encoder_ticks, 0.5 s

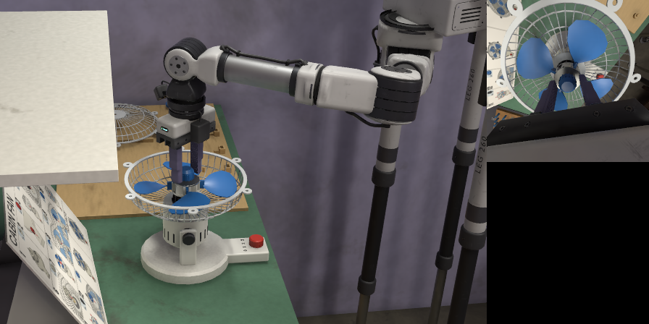R joints -50 102 86 99 -102 -92 20, 751 -2 202, -1 0 -100, -94 -34 1, 42. Torso joints 652. Base. Camera 1358 1205 930, -46 -76 -46, -87 50 4
1477,3205,3031,3175,883,1001,2280,42,652,0,0,2048

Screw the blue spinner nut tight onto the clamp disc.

1477,3238,3060,3172,853,1033,1557,42,653,0,0,2048
